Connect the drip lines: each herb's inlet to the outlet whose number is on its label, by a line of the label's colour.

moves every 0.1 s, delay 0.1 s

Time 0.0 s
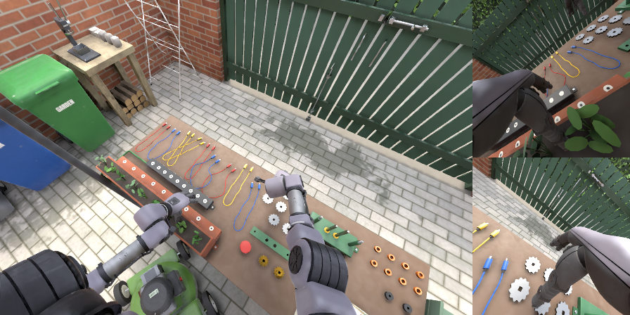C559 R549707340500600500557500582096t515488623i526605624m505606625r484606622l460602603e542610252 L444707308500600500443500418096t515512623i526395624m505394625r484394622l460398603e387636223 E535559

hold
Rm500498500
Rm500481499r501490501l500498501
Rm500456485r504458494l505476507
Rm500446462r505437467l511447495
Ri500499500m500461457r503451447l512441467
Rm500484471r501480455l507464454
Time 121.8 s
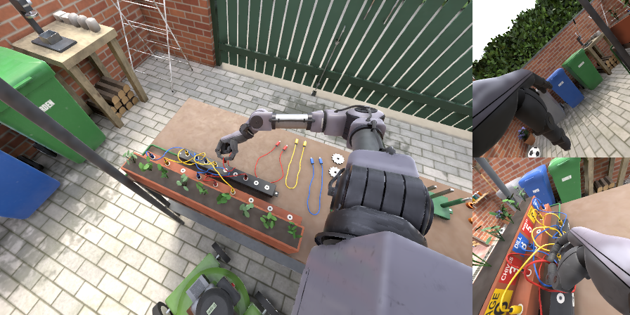C560 R488667342473555421417529548000t514539608i521553610m505545563r488543556l472540551e592604338 L407660191450583524566554448096t515512623i526395624m505394625r484394622l460398603e515639125 E437560

R500523498
R500513499499500501500
Rt502508496i499491495
Rt502505498i500494497
Rt502504498i500495497
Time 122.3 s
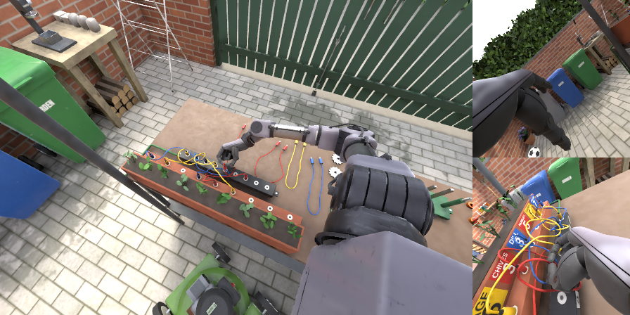C560 R488675341469549419417527548000t514539608i521553610m505545563r488543556l472540551e590616331 L407660192450583524566554448096t515512623i526395624m505394625r484394622l460398603e515639125 E437560

hold
R500501500m500500501r500499501l500500501
R501504501499500499500
R501506502499500497500
R500506501
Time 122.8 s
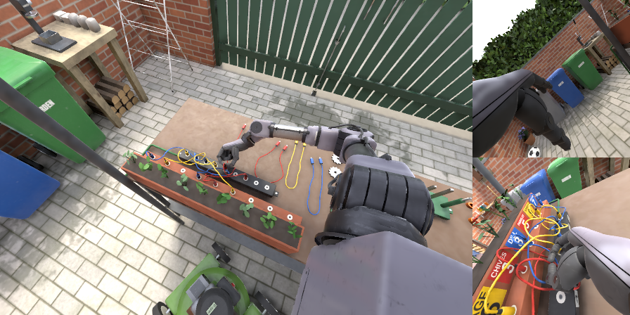C560 R488676341470549418417528548000t514539608i521553610m505545564r488542556l472540552e590617331 L407660192450583524566554448096t515512623i526395624m505394625r484394622l460398603e515639125 E437560

R500506500500500499500
R500507500
R500508500
R501510499t501506498m500500501r500500501
R503512498t500507498i499494496
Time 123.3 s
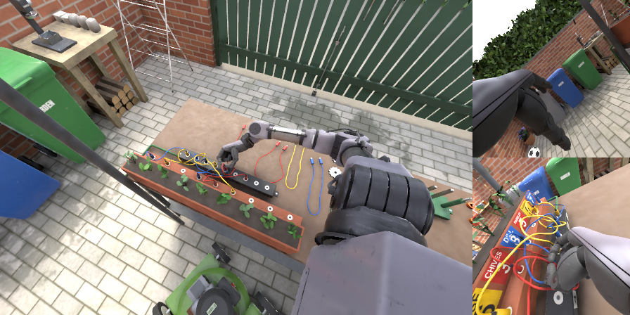C560 R487679341470549418417530548000t517538608i521553610m505545564r488542557l472540552e588620329 L407660192450583524566554448096t515512623i526395624m505394625r484394622l460398603e515640125 E437560

R504513497t499508498i499493496
R505515497t498509498i499491495
Rt498509497
Rt499510496i499490494
R503503497t499511496m500500499r500500499
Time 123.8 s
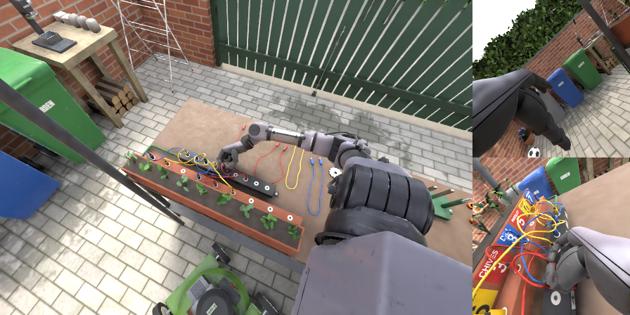C560 R487681342470549418417529548000t518537608i521554610m505545565r488542557l472540552e587622327 L407660192450583524566554448096t515512623i526395624m505394625r484394622l460398603e516640125 E437560

R503498498t499512496i499489494
R502498498
R500499500
Rt501507497i499492495m500500499r500501499l500500499
Rt501505498i500494496
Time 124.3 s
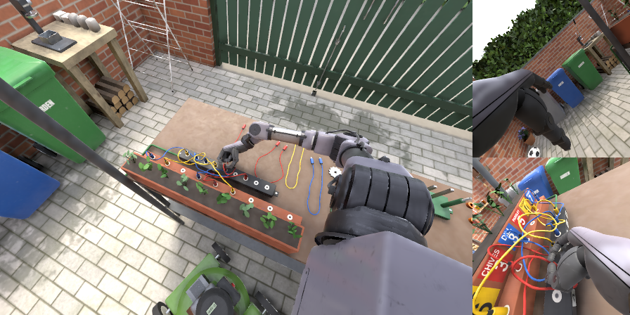C560 R488680341470550418418530548000t515539608i521554611m505545564r488542557l472540552e588621328 L407660192450583524566554448096t515512623i526395624m505394625r484394622l460398603e515639125 E437560

hold
Rt501502499i500497497m500499502r500499502l500499502
R500501500t500497499i500503498m500500506r500497506l501498505
R501500501t500494500i501506499m500499510r500498506l501498507
R501498503t500494501i501506500m500499508r500498507
R502491506m500500505r500499505l500500504
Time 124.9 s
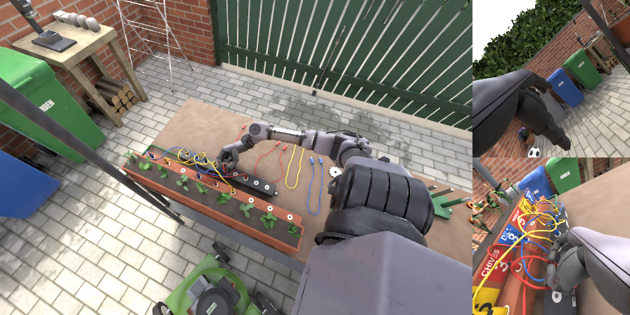C560 R488680342470549418418530548001t515535608i522558609m505544571r489541562l473538557e588621328 L407660191450583524566554448096t515512623i526395624m505394625r484394622l460398603e515639125 E437560

R504483511502500498500t500498500l500500502
R510476523511500493500
R514473535522499488500
R515477540529498486500
R513485539532497485500
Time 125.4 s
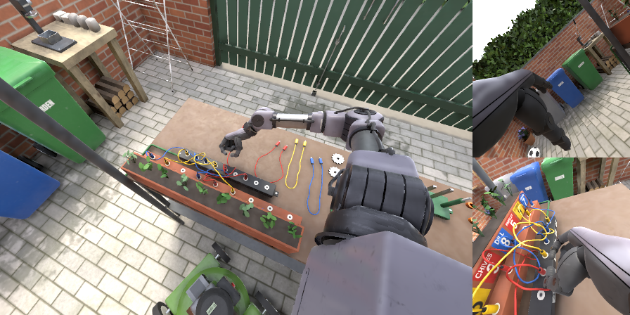C560 R493670354478569431421529554005t515532608i522561610m505544574r489540566l473538560e592605337 L407660192450583524566554448096t515512623i526395624m505394625r484394622l460398603e515639125 E437560

R512492538532496485500
R512496538533495486500
R513500539533495487500
R513503539533496487500
R512506538533496487500
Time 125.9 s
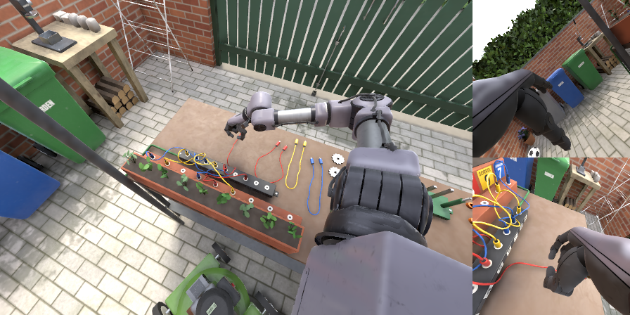C560 R500668376503598481422514560005t515532608i522561610m505544574r489540566l473538560e593596342 L407660192450583524566554448096t515512623i526395624m505394625r484394622l460398603e515639125 E437560

R512510538534495487500
R512514538535494488500
R512517536534495489500
R511521532532496490500
R509523527528496492500
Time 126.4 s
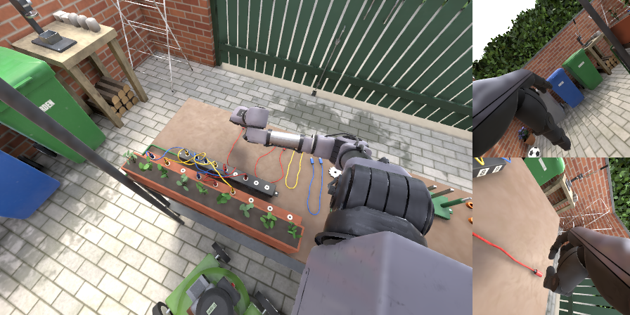C560 R507673398522589540418495556005t515532608i522561610m505544574r489540566l473538560e588623327 L407660191450583524566554448096t515512623i526395624m505394625r484394622l460398603e515639125 E437560

R507525520520496495500
R505523513512497497500
R503518507506499499500
R500511502
R500506500
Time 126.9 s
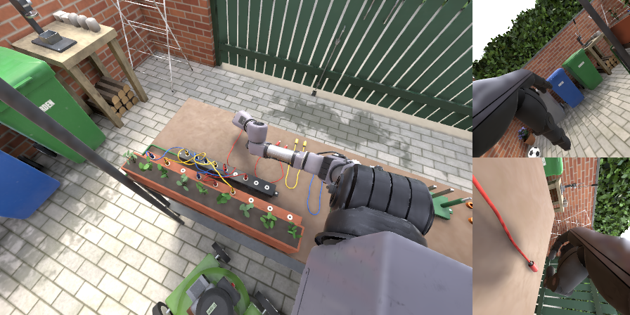C560 R510682407525574562414486550005t515532608i522561610m505544574r489540566l473538560e582635316 L407660192450583524566554448096t515512623i526395624m505394625r484394622l460398603e515639125 E437560

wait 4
R500500500
hold
hold
hold
R500510500
R500520499t500502500i500498500
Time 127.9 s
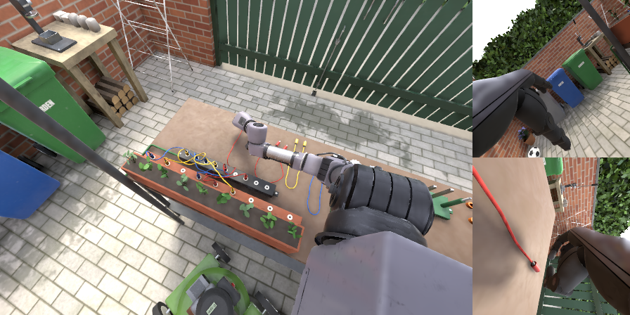C560 R510684407525574562415486550005t515532608i522561610m505544574r489540566l473538560e581636316 L407660192450583524566554448096t515512623i526395624m505394625r484394622l460398603e515639125 E437560

R499524498500499500500t500503500i500497499l500500499
R499520499t500502500i500499500l500500499
R499513500t500504500i500496500l500500499
R500507500i500495500l500500501
Rt500503500i500495500l500500501
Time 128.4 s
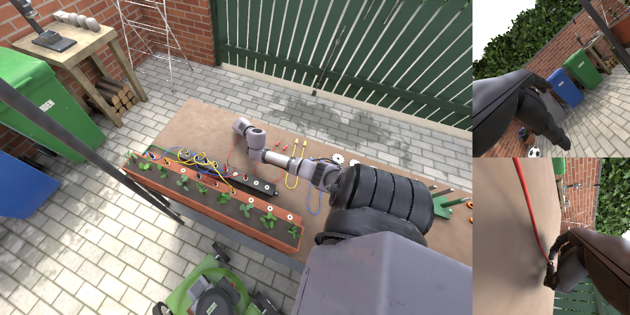C560 R509693407524574563414486549001t516535608i522558610m505544574r489540566l473538559e576639312 L407660192450583524566554448096t515512623i526395624m505394625r484394622l460398603e515639125 E437560

Rt500498500i499495500
Rt500500499i500499499
Rt501506498i500495497m500500498r500501498l500500498
R501500499t501510496i499492495m500500497r500500497
R499492498t501510495i499491495m500500497r500500497l500500497
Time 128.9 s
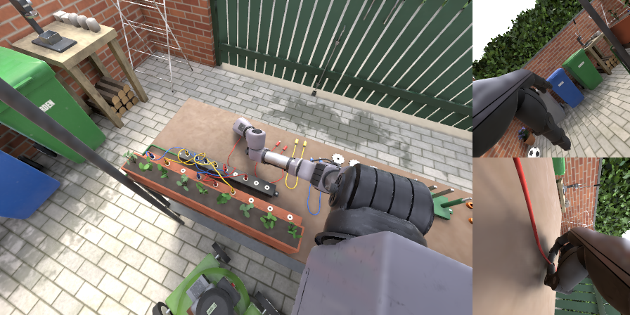C560 R509694407524574563414486549000t515537608i521554609m505544574r489540565l473538559e576640312 L407660192450583524566554448096t515512623i526395624m505394625r484394622l460398603e515639125 E437560

R496482496t502508496i500492495m500500497r500500497
R485467488495501502500t502505498i500495497m500500497r500500497l500500498
R473457478488501504500t502503499i500496498m500500497r500500497l500500498
R462455467482501506500t502504499m500500497r500501497l500500498
R457460461478502508500t502505498i500495497m500500497r500501497l500500498
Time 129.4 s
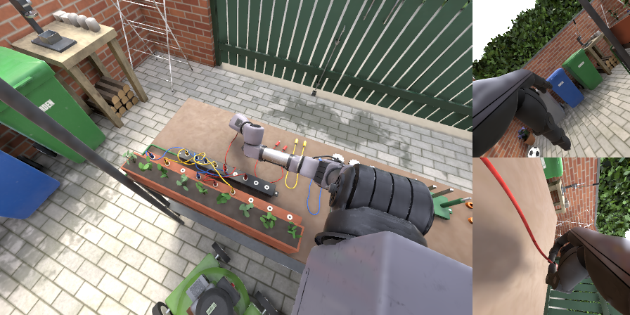C560 R503681401522580556415487551000t514538607i521553609m505544569r489540560l473538556e578637315 L407660191450583524566554448096t515512623i526395624m505394625r484394622l460398603e515639125 E437560

R454464458475502509500t502507497i499493496m500500497l500501498
R452466456473502510500t502508497m500500497r500501498l500501498
R451470455471502510500t502509496i499491495l500501498
R451473454470502511500t503510496i499490494m500501498r500501499
R452476454468502512500r500501499l500501499
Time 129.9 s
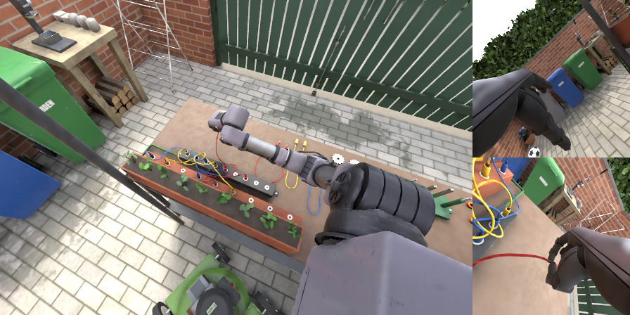C560 R479664378509598516418498557000t514539608i521553610m505544564r488542556l473539552e564639318 L407660192450583524566554448096t515512623i526395624m505394625r484394622l460398603e515640125 E437560

R453479455467502512500t503510495
R456485458466502512500l500501499
R459490460466503513500
R465496464466503513500
R469502466466503513500
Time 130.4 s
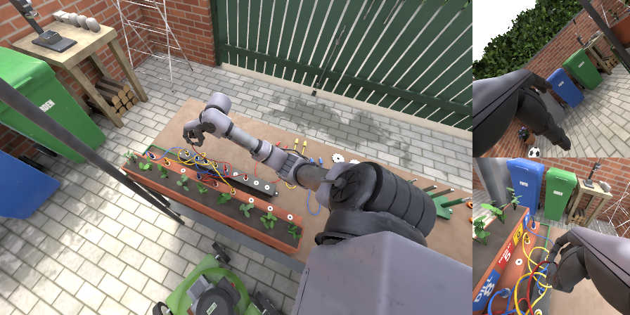C560 R455655353487590459419514557000t514539608i521553610m505545563r488543555l472540551e547638320 L407660192450583524566554448096t515512623i526395624m505394625r484394622l460398603e516640125 E437560

R474512471467503512500
R480522477470503511500
R488530486479502508500
R494534493488502505500
R498526498
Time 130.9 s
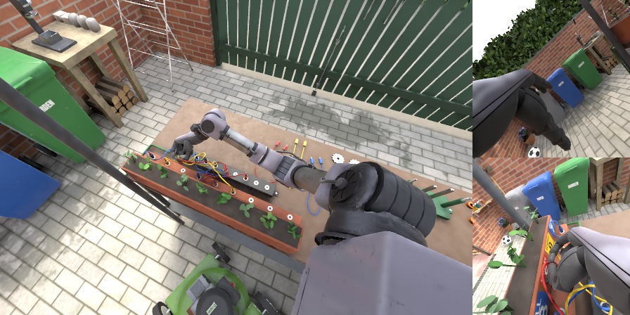C560 R443661337471554421417527549000t514539608i521553610m505545563r488543555l472540551e545640317 L407660191450583524566554448096t515512623i526395624m505394625r484394622l460398603e515639125 E437560

R500515500
hold
Rt502507497i499493496
Rt502504498i500495497
hold
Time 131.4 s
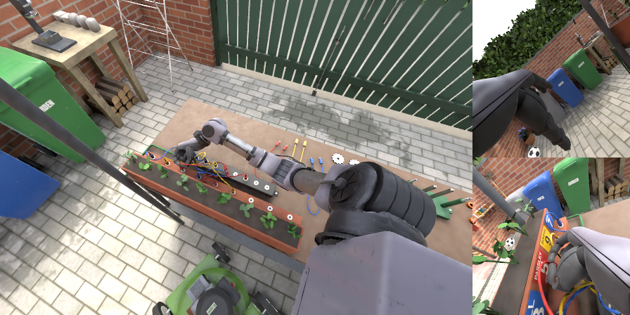C560 R442668337469550419417527548000t514539608i521553610m505545563r488543555l472540551e544641315 L407660192450583524566554448096t515512623i526395624m505394625r484394622l460398603e515639125 E437560

R500501500r500500501
R499502500501500499500m500500501l500500501
R499504499502500498500
R499505499502500498500
R499506499
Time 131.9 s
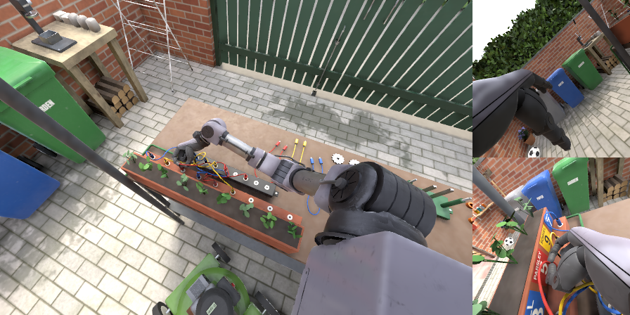C560 R442669337470552420417528549000t514539608i521553610m505545563r488543556l472540551e544641315 L407660192450583524566554448096t515512623i526395624m505394625r484394622l460398603e515639125 E437560

R500506500
R500507500
R501509499t502506498i500494497
R501510498t502507497i500493496m500500499
R502511497t501508496i499492495l500500499
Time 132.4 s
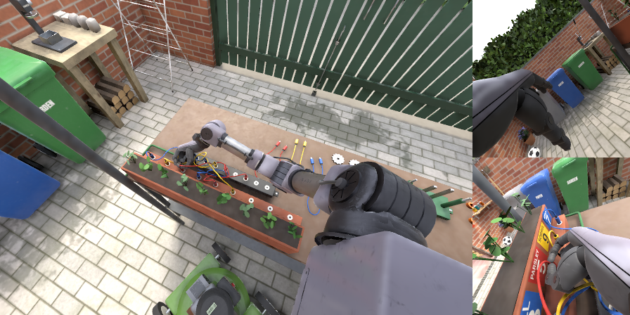C560 R441672337470553420417528549000t515538608i521553610m505545564r488543556l472540552e543642314 L407660192450583524566554448096t515512623i526395624m505394625r484394622l460398603e515640125 E437560

R503512497t501510496i499491494r500500499
R503511498t501511496i499490494
R502508498t501511496
R502503499
R502498499
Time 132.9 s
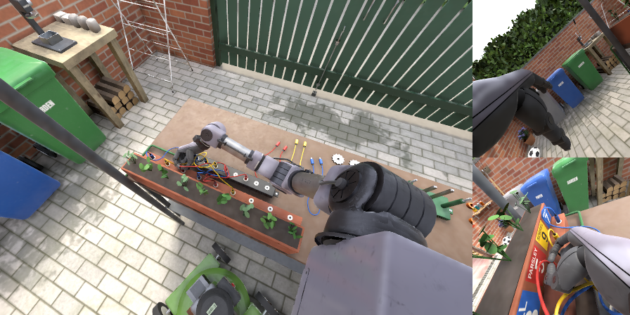C560 R441673336470553421417527549000t516538607i521553610m505545563r488543556l472540551e543642313 L407660192450583524566554448096t515512623i526395624m505394625r484394622l460398603e516640125 E437560

R501497500
hold
Rt501507497i499492495
Rt501504498i499495497
hold
R500500500t502502499i500497498m500499502r500499502l500499502
R500501500t501498500i500503499m500499506r500498506l501498505
R500500500t501494500i501507499m500499510r500498506l500499506
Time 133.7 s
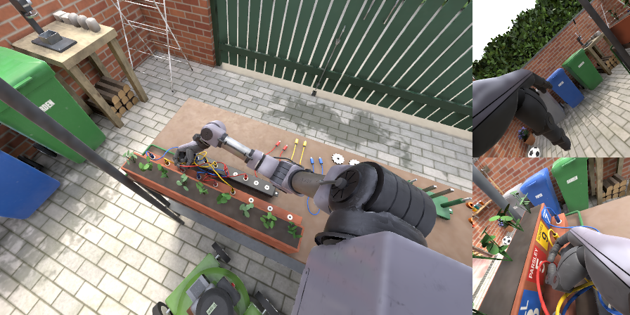C560 R442673337470553420418528549000t514539608i521553610m505545563r488543556l472540551e543642314 L407660192450583524566554448096t515512623i526395624m505394625r484394622l460398603e515639125 E437560

R501498501t501494500i501507500m500500509r500499506l500500506
R503492505m500500505r500499505l500499504
R507485510501500500500
R517477524509499497500r500500502
R529474538519498493500
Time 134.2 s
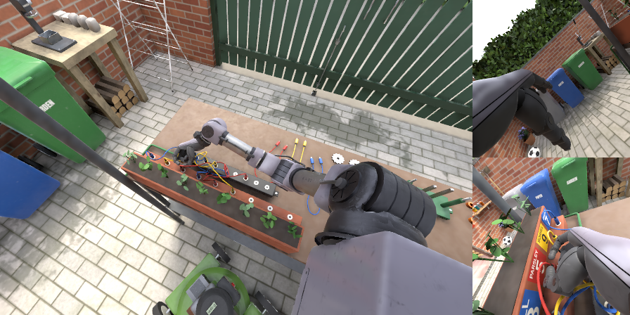C560 R443669339470553421418528549005t516532608i522560610m505544574r489540565l473538559e544641316 L407660191450583524566554448096t515512623i526395624m505394625r484394622l460398603e515639125 E437560

R538477547527498490500
R542483549531497488500
R543491547532497488500
R543495548532497488500
R543500546532497488500
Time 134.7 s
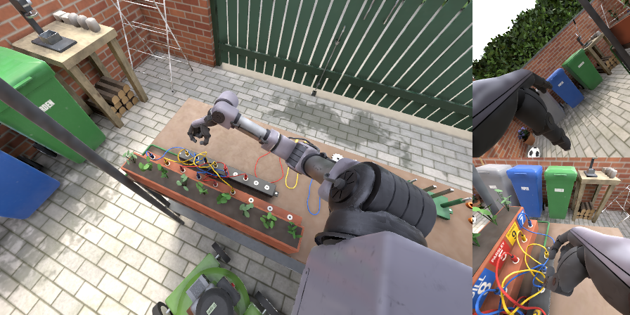C560 R463660363485588454419516557006t516532608i522561610m505544574r489540566l473537559e557632328 L407660192450583524566554448096t515512623i526395624m505394625r484394622l460398603e515639125 E437560

R543502547533497488500
R543506546533497488500
R542508544532497488500
R542512543533497488500
R540515542533497488500
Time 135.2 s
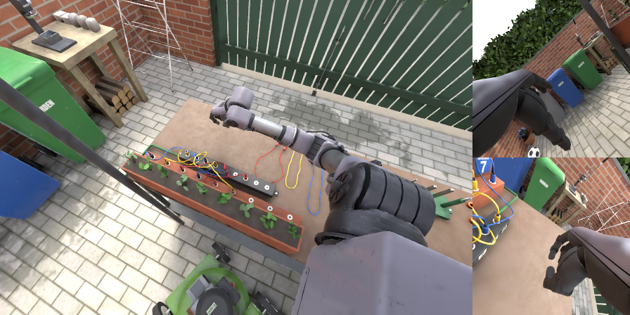C560 R486662390507599510418500557006t516532608i522561610m505544574r489540566l473537559e573626330 L407660192450583524566554448096t515512623i526395624m505394625r484394622l460398603e515639125 E437560

R538519540532498488500
R534521535528498490500
R527524526521498492500
R518523517514498495500
R509518509507499498500
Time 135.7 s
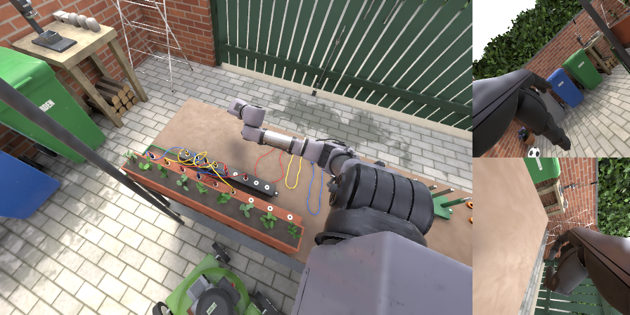C560 R505670411522579557414488550006t516532608i522561610m505544574r489540566l473537559e581629324 L407660192450583524566554448096t515512623i526395624m505394625r484394622l460398603e515639125 E437560

R504512504503500499500
R501505501
hold
hold
B498500500
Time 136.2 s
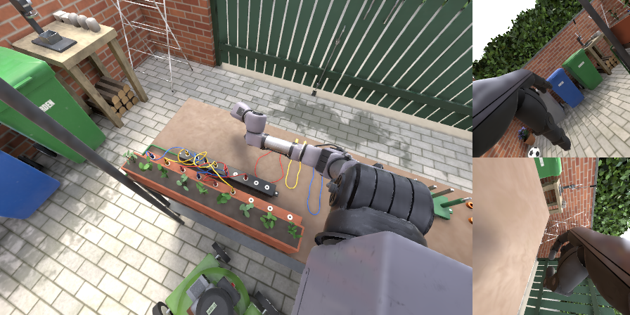C560 R507675414524574563414486549006t516532608i522561610m505544574r489540566l473537559e580632322 L407660192450583524566554448096t515512623i526395624m505394625r484394622l460398603e515639125 E437560

B491500500
B479499500
B466498500
B455497500
B447497501
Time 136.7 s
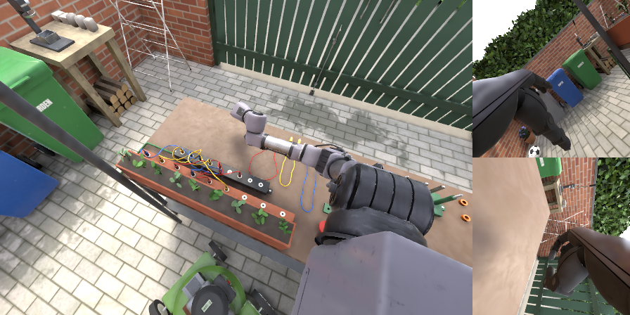C560 R507675414524574563414486549006t516532608i522561610m505544574r489540566l473537559e577632322 L407660192450583524566554448096t515512623i526395624m505394625r484394622l460398603e513640126 E437560

B440497501
B435497501
B433497500
B432497500
B435497500
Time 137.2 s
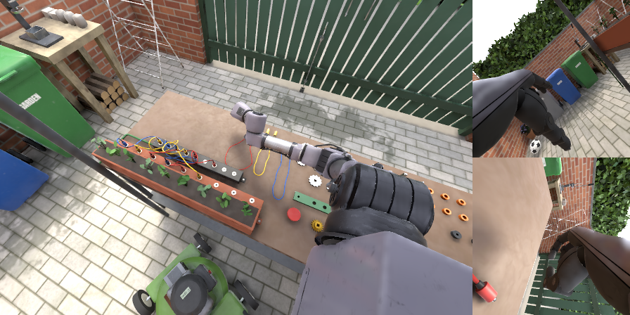C560 R507675414524574563414486549006t516532608i522561610m505544574r489540566l473537559e576632323 L407660192450583524566554448096t515512623i526395624m505394625r484394622l460398603e512639126 E437560

B439497501
B447497501
B455498500
B465498500
B477499500
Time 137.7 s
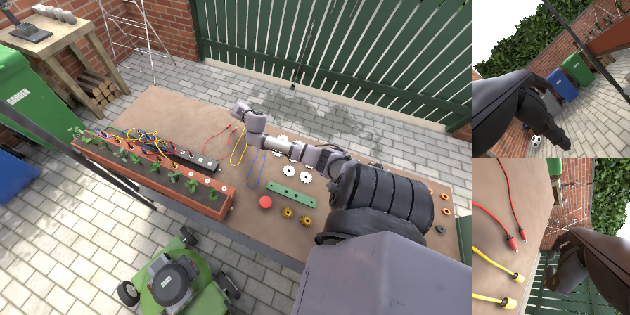C560 R508675413524574563414487549006t516532608i522561610m505544574r489540566l473537559e578632322 L407660191450583524566554448096t515512623i526395624m505394625r484394622l460398603e514639126 E437560

B490500500
hold
hold
hold
hold
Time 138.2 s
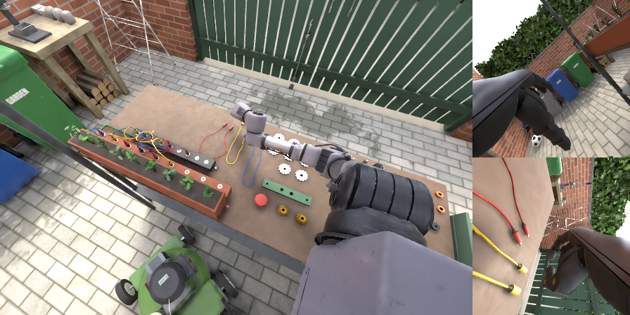C560 R507675414524574563414486549006t516532608i522561610m505544574r489540566l473537559e580632321 L407660192450583524566554448096t515512623i526395624m505394625r484394622l460398603e516640125 E437560

hold
hold
R500514500
R501527500
R501533499
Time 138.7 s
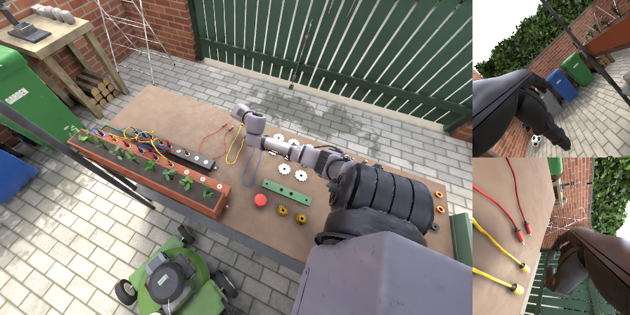C560 R507679414524574563414487549006t516532608i522561610m505544574r489540566l473537559e579633321 L407660192450583524566554448096t515512623i526395624m505394625r484394622l460398603e515639125 E437560

R500530500t500502500i500498500
R500526501500501500500t500503499i500497499
R500522500t500501500i500499500
R500515499t500504500i500496500
R501508500i500495500
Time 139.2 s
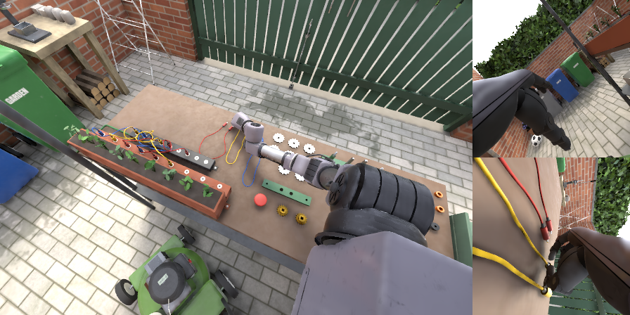C560 R508693414524574562414487550002t516534608i522559609m505544574r489540566l473537559e571639316 L407660191450583524566554448096t515512623i526395624m505394625r484394622l460398603e515639125 E437560

Rt500504500
R500501500t500503500i500495500
Rt500500499i500499500
Rt501504497i500495497m500500498r500500498l500500499
R501500499t501509496i499491495m500500497r500500497l500500497
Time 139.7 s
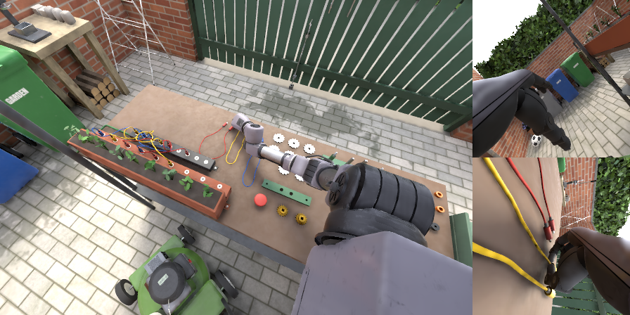C560 R507694414524574562414486549000t515537608i521554610m505544574r489540566l473537559e570639315 L407660192450583524566554448096t515512623i526395624m505394625r484394622l460398603e515639125 E437560

R500492498t501510495i499490494m500500497r500500497
R497481496499500501500t501509496i499492495m500500497r500500497l500500497
R491468490495500502500t502505498i500494497m500500497r500500497
R484460481489501504500i500496498m500500497r500500497l500500498
R475459470481502507500m500500497r500500497l500501498
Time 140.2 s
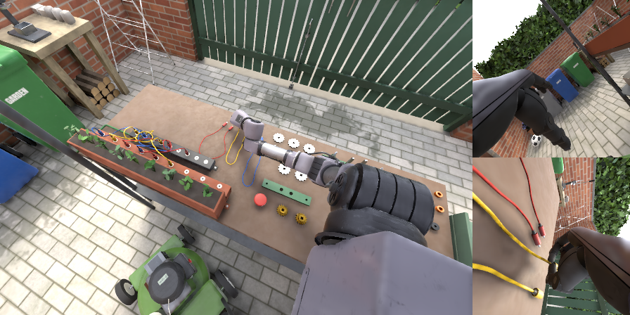C560 R505684410523578558415487550000t514538607i521553610m505544569r489540561l473537555e574637317 L407660192450583524566554448096t515512623i526395624m505394625r484394622l460398603e515639125 E437560

R470461461474502510500t502506498i500494496m500500497r500501497l500501498
R467466457470502511500i499493496m500500497l500501498
R466469456468502511500t502508497i499492495m500500497r500501498l500501498
R467475458468502511500t502509496i499491494m500501498r500501499
R469480459468502512500t502510495i499490493m500501498r500501499l500501499
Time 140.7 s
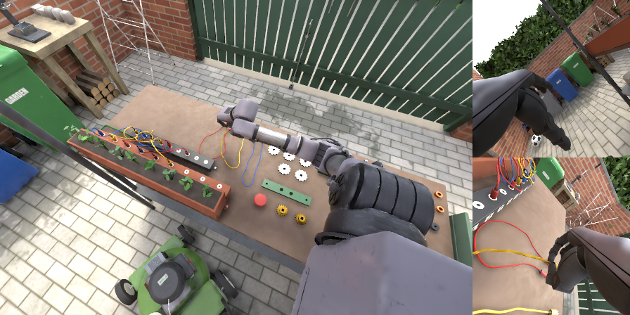C560 R489667388508599515418498557000t514539608i521553610m505544564r488541557l473539552e576629326 L407660192450583524566554448096t515512623i526395624m505394625r484394622l460398603e515639125 E437560

R472485462468503512500t503510495r500501499l500501499
R474488464468503512500r500501499
R475492466468502512500
R476495468468503512500
R479501471468503512500
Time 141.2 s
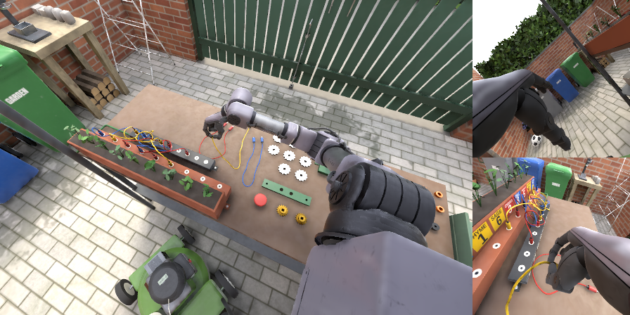C560 R474661366487590459419514557000t514539608i521553610m505545562r488543556l472540551e572625332 L407660192450583524566554448096t515512623i526395624m505394625r484394622l460398603e515639125 E437560

R482508474469503512500
R485518478469503511500
R487526482472503510500
R492531489481502507500
R497531495491501504500t502506497i499493496m500500501r500500501
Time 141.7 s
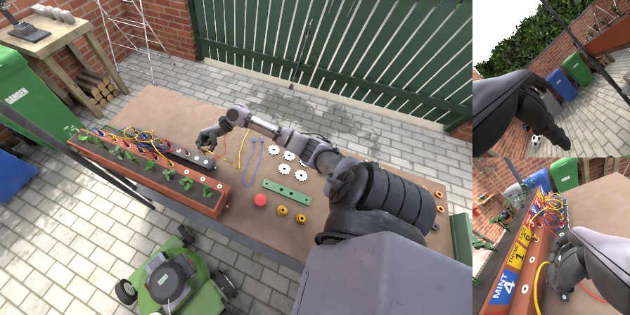C560 R465667352470554421417527549000t514539608i521553610m505545562r488543556l472540551e567629330 L407660192450583524566554448096t515512623i526395624m505394625r484394622l460398603e515639125 E437560

R499523499t502503499i500495498m500500502r500499502l500500502
R500512500m500499504r500499503l500499503
R500505501
Rt502504498i500495497m500500503r500499502l500499502
R500500500m500500501
